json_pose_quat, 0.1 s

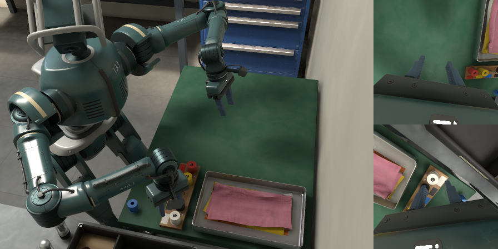R 470 -118 78, 0 0 -100, -33 -94 0, 46. L 402 269 153, 26 4 -96, 18 -98 1, 54. Base. Camera 967 -572 1076, -47 53 -70, 78 62 -6
{"right": {"position": [0.470, -0.118, 0.078], "rotation": [0.001, 0.986, -0.167, -0.001], "gripper": 0.046}, "left": {"position": [0.402, 0.269, 0.153], "rotation": [0.009, -0.987, -0.088, -0.133], "gripper": 0.054}, "base": [0.000, 0.000, 0.000]}

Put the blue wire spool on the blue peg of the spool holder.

{"right": {"position": [0.454, -0.123, 0.090], "rotation": [0.003, 0.988, -0.154, 0.000]}}
